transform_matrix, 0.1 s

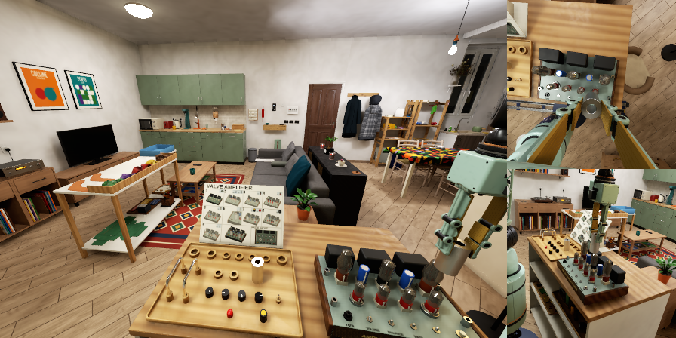R 274 -432 1199, 1 3 -100, -43 -90 -3, 45. Base. Head -17 20. Camera 69 183 1545, 90 -27 -34, -29 -96 0
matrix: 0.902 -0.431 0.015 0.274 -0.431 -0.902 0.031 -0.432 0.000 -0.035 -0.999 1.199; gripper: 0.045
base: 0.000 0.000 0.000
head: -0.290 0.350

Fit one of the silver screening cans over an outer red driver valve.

matrix: 0.903 -0.430 -0.001 0.271 -0.430 -0.903 0.002 -0.443 -0.002 -0.001 -1.000 1.145; gripper: 0.035
